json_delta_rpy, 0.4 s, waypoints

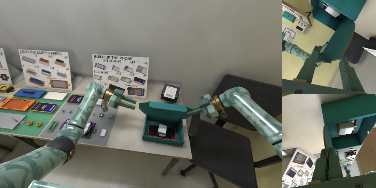R 504 -205 145, 1 71 -71, -100 1 0, 3. L 488 101 182, -5 -94 -34, 96 5 -28, 40. Base. Camera 123 11 649, 69 9 -72, 13 -99 0

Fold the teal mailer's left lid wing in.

{"right": {"position": {"x": -0.1, "y": 0.4, "z": -0.5}, "rotation": {"roll": -0.1, "pitch": 0.1, "yaw": 0.1}, "grip": 0.05}, "left": {"position": {"x": 10.2, "y": -2.9, "z": 3.2}, "rotation": {"roll": 23.9, "pitch": -13.0, "yaw": -8.9}}}
